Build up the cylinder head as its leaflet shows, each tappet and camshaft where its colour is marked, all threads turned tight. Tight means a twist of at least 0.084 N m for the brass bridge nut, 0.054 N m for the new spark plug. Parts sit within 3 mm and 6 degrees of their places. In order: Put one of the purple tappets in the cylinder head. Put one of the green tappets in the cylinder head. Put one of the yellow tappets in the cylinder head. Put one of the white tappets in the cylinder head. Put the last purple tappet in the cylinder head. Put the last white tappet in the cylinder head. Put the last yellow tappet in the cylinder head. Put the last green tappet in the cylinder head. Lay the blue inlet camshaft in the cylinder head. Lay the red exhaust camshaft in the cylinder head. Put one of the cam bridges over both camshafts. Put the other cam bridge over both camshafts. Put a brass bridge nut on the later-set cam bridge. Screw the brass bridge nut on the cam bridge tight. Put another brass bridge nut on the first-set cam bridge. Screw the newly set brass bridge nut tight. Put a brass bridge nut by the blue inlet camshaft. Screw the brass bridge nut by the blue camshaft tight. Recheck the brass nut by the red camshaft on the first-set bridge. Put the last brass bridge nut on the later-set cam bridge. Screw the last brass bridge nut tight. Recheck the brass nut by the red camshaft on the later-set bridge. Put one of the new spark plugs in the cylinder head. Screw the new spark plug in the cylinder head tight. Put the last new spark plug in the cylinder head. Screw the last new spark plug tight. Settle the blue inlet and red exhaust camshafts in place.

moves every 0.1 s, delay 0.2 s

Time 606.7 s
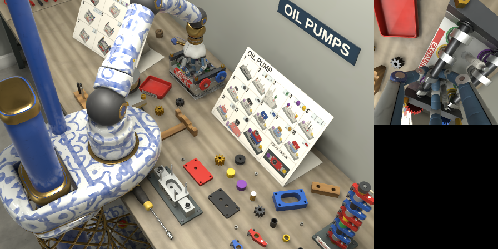C548 R510786579496600497582505557018t500475647i509507647m487508647e472674528

hold
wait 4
R501498500
hold
hold
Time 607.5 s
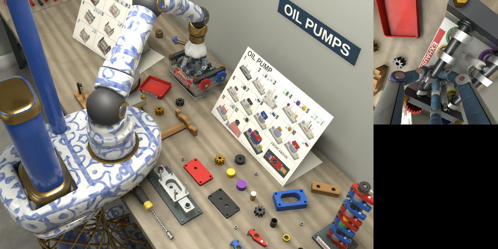C548 R510786579494600495582508556018t500476647i509507647m487508647e473676529

R501498500500500501500
R501498500499500503500
R501498500498500503500
R501498500498500503500
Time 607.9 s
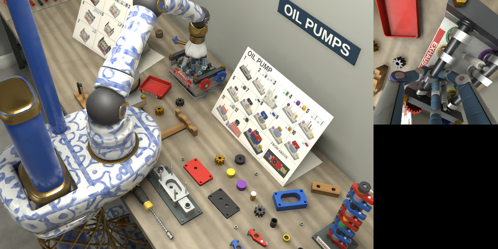C548 R511786579493600495582509556018t500475647i509507647m487507647e474676529

hold
hold
R500498500
hold
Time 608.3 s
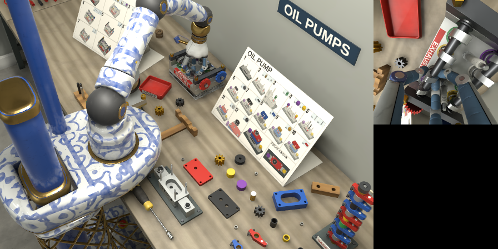C548 R511786579489599493582513556018t500475647i509506647m487507647e476679529

hold
Rt500507498i493495496m507497497
Rt500499500i499500500m501500500
Ri501500500m499500500
Rt500499500i501501500m499501500
Rt500499499i502501499m498501499
Rt500498499i502501499m498501499
Rt500492499i512506499m490506499
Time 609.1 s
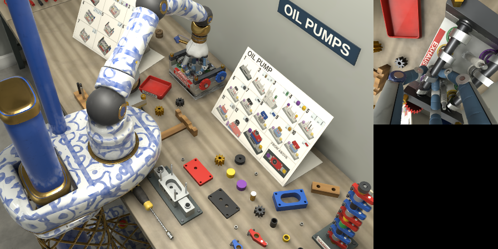C548 R511786579489599493582513556022t500473648i511508648m485508647e476678529

Rt500488499i518509499m486508500
Rt500489500i518509500m486508500
Rt500495500
Rt500501500
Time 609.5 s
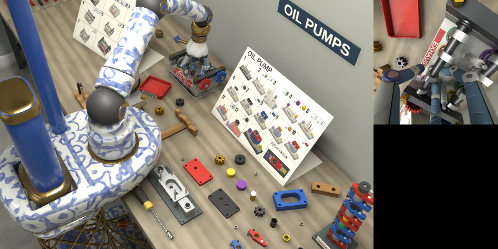C548 R511786579489599493582513556044t500463646i523514647m476514646e476678529

Rt500503500
Rt500503500
Rt500502500
hold
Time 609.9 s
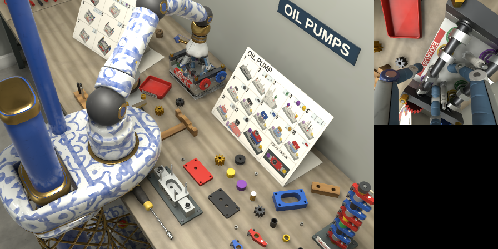C548 R511786579489599493582513556056t500463647i531518647m469518646e476678529

hold
hold
hold
R500501500
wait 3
R500492500
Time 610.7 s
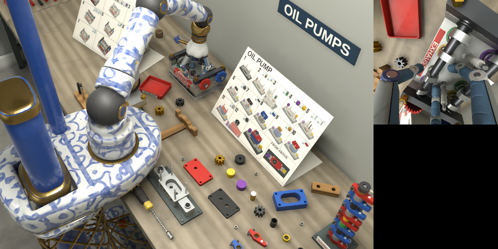C548 R511786579489599493582513556056t500464647i531518647m469518646e476679529

R500484500
R499473498
R498463497501500498500
R497453495503500496500
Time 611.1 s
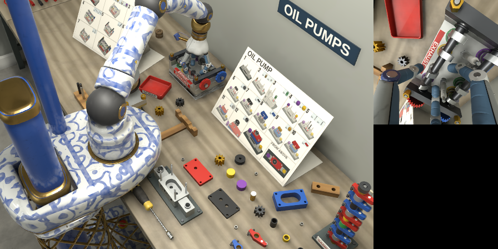C548 R511782579489599493582513556056t500464647i531518647m469518646e475677528

R496447493503500495500e479463480
R496449492503500495500
R496456494503500495500
R498466495
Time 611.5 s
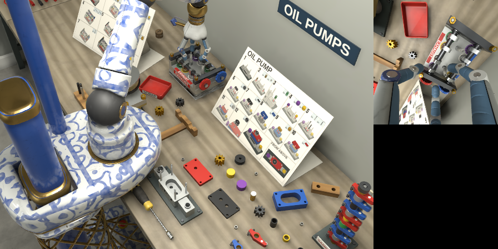C548 R509760576496600498582505556056t500464647i531518647m469518646e469663521

R498477496500500499500
R499488498
hold
hold
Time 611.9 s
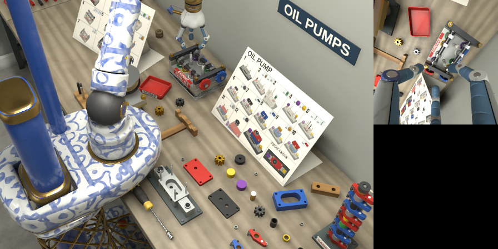C548 R508747575500600500583500556056t500464647i531518647m469518646e464653514

R500500500
hold
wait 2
R502505504500496499500
R503509509500490499500
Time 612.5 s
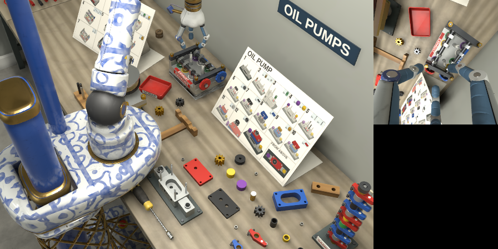C548 R508747574500600500583500556056t500464647i531518647m469518646e464653513

R504512512501480499500
R505513513501469499500
R505513513501459499500
R505512513501452498500
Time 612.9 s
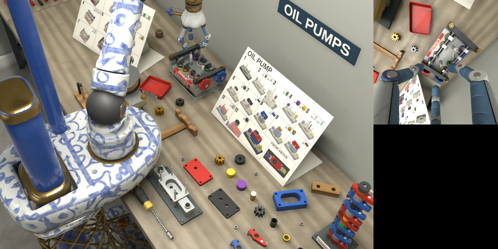C548 R510750578501600500572499570056t500464647i531518647m469518646e465656516

R505511511501450497500
R504511510500450497500
R504511510500449497500
R504510510500449497500
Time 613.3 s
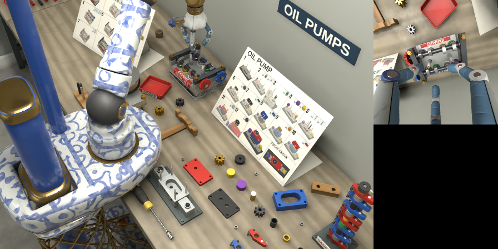C548 R512756583503600502510498599056t500464647i531518647m469518646e471660518

R503510509499449497500e508508503
R503509509498450496500e507508503
R503510509498450495500
R504511509498449496500
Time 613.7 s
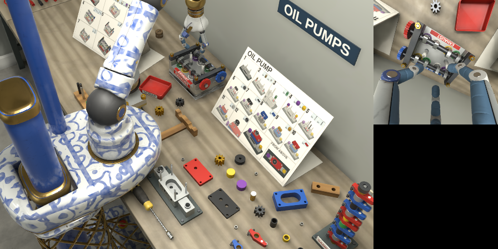C548 R514761588506600504437500577056t500464647i531518647m469518646e476664519

R505512510498449496500
R504512511497450495500
R504513511497454495500
R504515510498461496500
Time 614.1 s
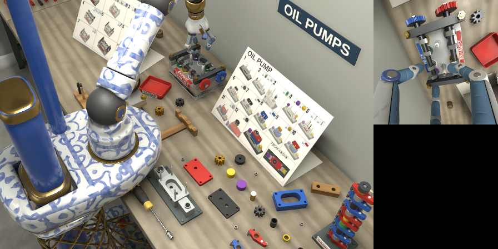C548 R515766592509599506401508510056t500464647i531518647m469518646e482669520

R504515509498471497500
R503513507499480497500
R501510504500489498500
R500506501
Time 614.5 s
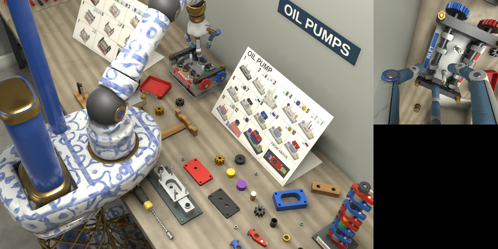C548 R517772597511599507413513452056t500464647i531518647m469518646e486676522

hold
R500500500500500500500
hold
hold
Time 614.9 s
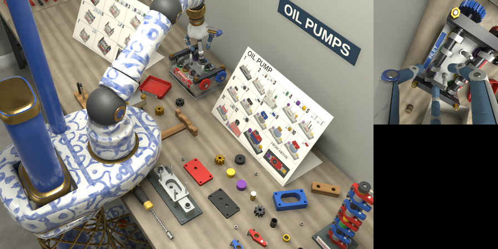C548 R517775598512599508419514444056t500464647i531518647m469518646e487678523

hold
R500505500
R500511500501500499500
R500515500
R500516499
R500516500
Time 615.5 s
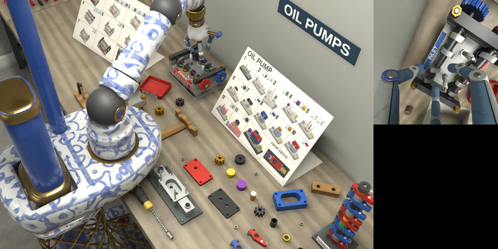C548 R518777598513599509419515444056t500464647i531518647m469518646e487679524

R500514500
R500511500
R500506500
R500502500
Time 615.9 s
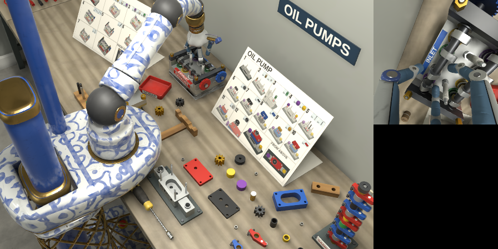C548 R517784598513599509419515444056t500464647i531518647m469518646e487682525

hold
hold
Rt500503500i497498500m502499500
Rt500505500i495497500m504498500
Rt500505500
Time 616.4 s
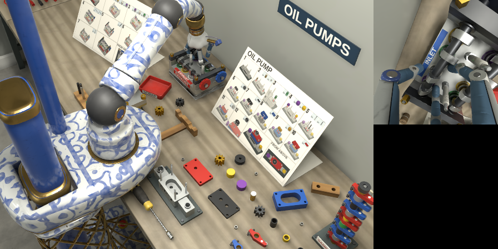C548 R518786598513599509419515444055t500464647i531518647m470518646e488683526

Rt500505500i495497500m504498500
Rt500505500i495497500m504498500
Rt500505500i495497500m504498500
Rt500505500i495497500m504498500
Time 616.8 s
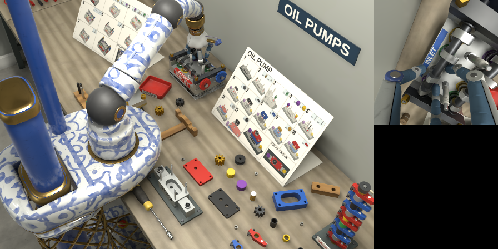C548 R518786598513599509419515444044t500470647i526515647m474515646e487683526

Rt500505500i495497500m503498500
Rt500505500i495497500m503498500
Rt500505500i495497500m503498500
Rt500499500i495497500m503498501
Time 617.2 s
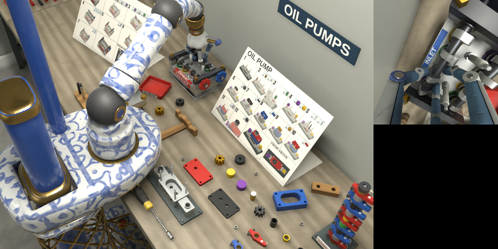C548 R518786598513599509419515444032t500476647i520512647m478513646e487683526

Ri495497499m503498500
Rt500499499i494496499m504497500
Ri494496499m505497500
hold
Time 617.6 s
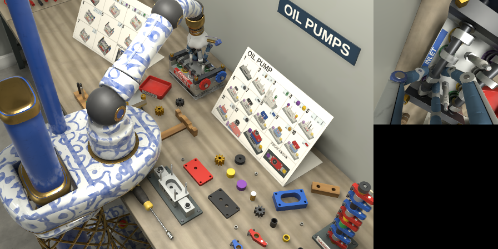C548 R518786598513599509419515444027t500475647i516510647m481511647e487683526

Ri495495499m505497500
Ri494495499m505496499
Rm506496499
Ri498497498m506496499
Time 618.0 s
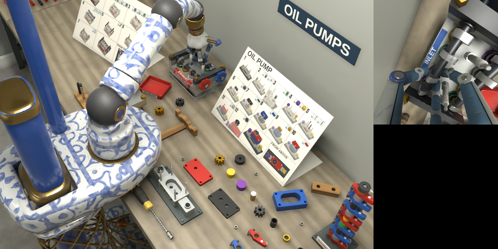C548 R517786598513599509419515444023t500475646i513509648m485510647e487683526

Ri496496498m502498499
Rt500505499i491493495m507495496
Rt500509497i485490492m511492493
Rt500511496i483488490m515490491
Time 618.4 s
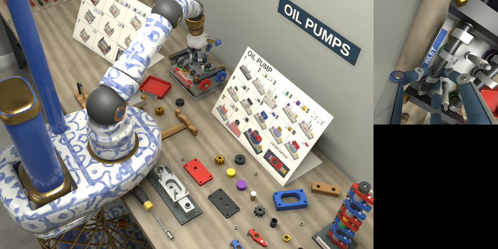C548 R517786598513599509419515444021t500475646i512509648m487509648e487683526

Ri484489490
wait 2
R501499500499500502500
R501499500497500504500
R501499501496500506500
R501499501496500506500
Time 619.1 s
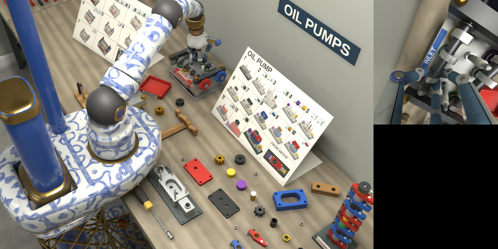C548 R517786598511599508419514444018t500476646i510508648m488508647e488684526

R501499501496500506500
R500499501496500506500
R500500501496500506500
R500500500497500505500
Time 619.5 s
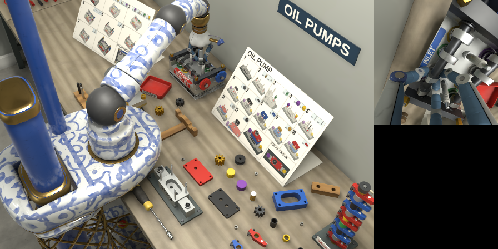C548 R517786598503600502418503443018t500476646i510508648m488508647e490691527

R500500500498500503500
hold
hold
hold
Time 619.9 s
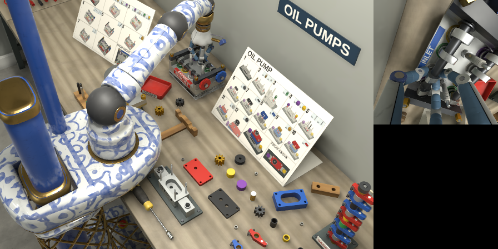C548 R517786598496600497418495443018t500476646i510507648m488508647e491697529

hold
Rt500506498i492495496m507496496
Rt500501500i499500500m501500500
Rt500499500i501500500m499500500
Rt500498500i501501500m499501500
Rt500498499i502501499m498501499
Rt500497500i502501500m497501500
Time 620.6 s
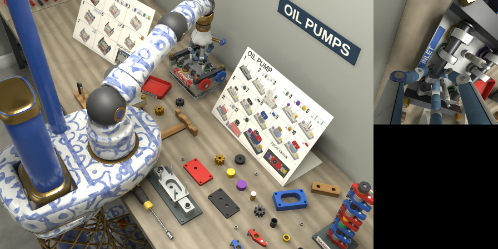C548 R517786598496600497418494443020t500475647i511508648m487508647e491697529

Rt500492500i511506499m489506500
Rt500487500i517509499m485508500
Rt500488500i517509499m485508500
Rt500494500
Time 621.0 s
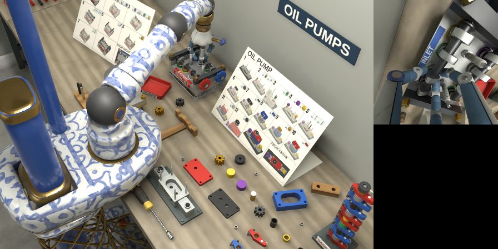C548 R517786598495600497418494443028t500471647i514510648m483510647e491698529

Rt500499500i506502500
Rt500503500
Rt500504500
hold
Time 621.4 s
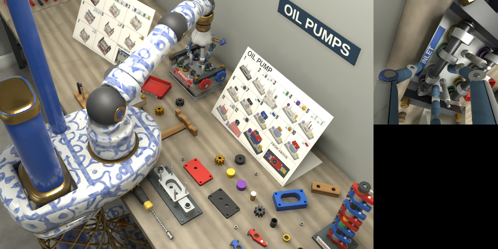C548 R517786598495600497418494443058t500460647i531518647m469518647e491698529

hold
hold
R500492500
R500484500
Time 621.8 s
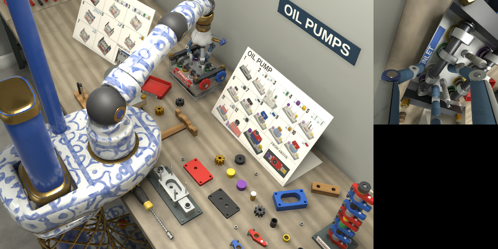C548 R517786598495600497418494443056t500464647i531518647m469518647e491698529

R499473498
R498463497
R497453495501500498500
R497447493502500497500
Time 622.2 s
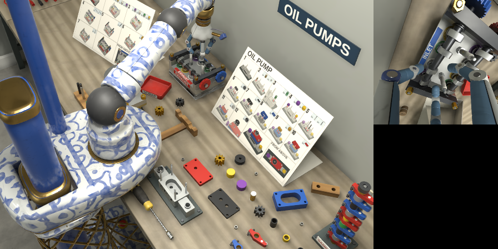C548 R517777598496600497418495443056t500464647i531518647m469518647e491693528

R497448492502500498500
R497456493501500499500
R497467495500500499500
R497477496
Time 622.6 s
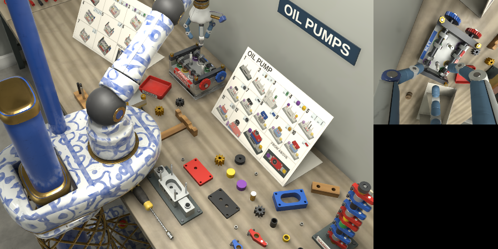C548 R516755595499600500418499443056t500464647i531518647m469518647e489677521

R498488498
R500496499
hold
hold
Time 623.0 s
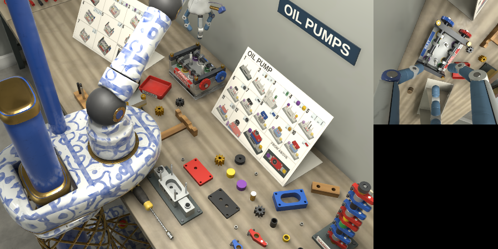C548 R515747594500600500418500443056t500464647i531518647m469518647e487671518

hold
hold
hold
hold
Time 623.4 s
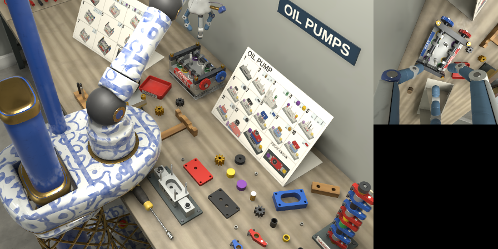C548 R515747594500600500418500443056t500464647i531518647m469518647e487671518

hold
hold
hold
hold
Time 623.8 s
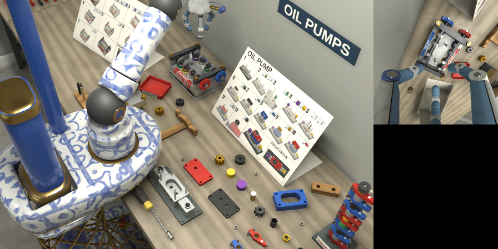C548 R515747594500600500418500443056t500464647i531518647m469518647e487671518

done
